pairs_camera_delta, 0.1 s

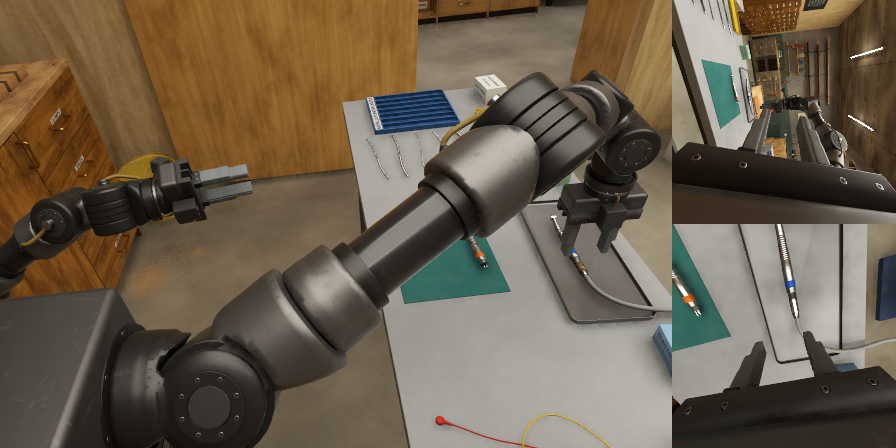R 420 37 819, 8 75 66, 100 -9 -2, 51. L -153 -71 793, 97 -22 13, 0 -51 -86, 36. Camera 1542, -8 -75 -65

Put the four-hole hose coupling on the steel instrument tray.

R: position x=-16 y=-12 z=-25 rotation rx=-0.4 ry=-0.1 rz=+0.1 | L: position x=+0 y=+0 z=+0 rotation rx=+0.0 ry=-0.1 rz=+0.0
